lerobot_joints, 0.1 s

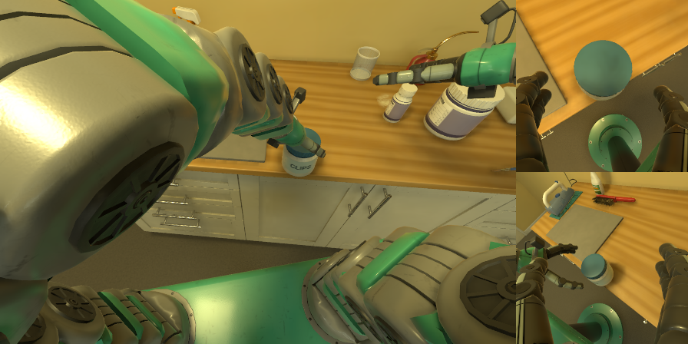R joints 64 -4 14 30 31 27 10, 368 -346 315, 67 52 -53, 43 -85 -30, 126, tips 0 -75 146, 12 74 147, -12 74 147. L joints -45 -2 -11 33 55 9 47, 389 -168 150, 40 -45 -80, -75 -66 0, 124, tips 0 71 145, 12 -70 147, -12 -70 147. Camera 20 -12 580, 56 -9 -83, -17 -99 0
{"right_j1.pos": 64.4, "right_j2.pos": -4.2, "right_j3.pos": 13.9, "right_j4.pos": 29.6, "right_j5.pos": 31.0, "right_j6.pos": 27.5, "right_j7.pos": 10.2, "right_grip.pos": 100, "right_thumb_x.pos": 0.0, "right_thumb_y.pos": -74.9, "right_thumb_z.pos": 145.6, "right_index_x.pos": 11.5, "right_index_y.pos": 73.6, "right_index_z.pos": 146.7, "right_middle_x.pos": -11.5, "right_middle_y.pos": 73.6, "right_middle_z.pos": 146.7, "left_j1.pos": -44.9, "left_j2.pos": -2.0, "left_j3.pos": -10.9, "left_j4.pos": 32.9, "left_j5.pos": 54.5, "left_j6.pos": 8.6, "left_j7.pos": 47.1, "left_grip.pos": 98, "left_thumb_x.pos": 0.0, "left_thumb_y.pos": 71.3, "left_thumb_z.pos": 145.2, "left_index_x.pos": 11.5, "left_index_y.pos": -69.9, "left_index_z.pos": 146.7, "left_middle_x.pos": -11.5, "left_middle_y.pos": -69.9, "left_middle_z.pos": 146.7}

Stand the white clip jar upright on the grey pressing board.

{"right_j1.pos": 64.4, "right_j2.pos": -4.2, "right_j3.pos": 13.9, "right_j4.pos": 29.6, "right_j5.pos": 31.0, "right_j6.pos": 27.5, "right_j7.pos": 10.2, "right_grip.pos": 100, "right_thumb_x.pos": 0.0, "right_thumb_y.pos": -74.9, "right_thumb_z.pos": 145.6, "right_index_x.pos": 11.5, "right_index_y.pos": 73.6, "right_index_z.pos": 146.8, "right_middle_x.pos": -11.5, "right_middle_y.pos": 73.6, "right_middle_z.pos": 146.8, "left_j1.pos": -45.4, "left_j2.pos": -1.6, "left_j3.pos": -10.1, "left_j4.pos": 33.0, "left_j5.pos": 54.4, "left_j6.pos": 7.8, "left_j7.pos": 46.5, "left_grip.pos": 98, "left_thumb_x.pos": 0.0, "left_thumb_y.pos": 71.5, "left_thumb_z.pos": 145.0, "left_index_x.pos": 11.5, "left_index_y.pos": -69.7, "left_index_z.pos": 146.4, "left_middle_x.pos": -11.5, "left_middle_y.pos": -69.7, "left_middle_z.pos": 146.4}
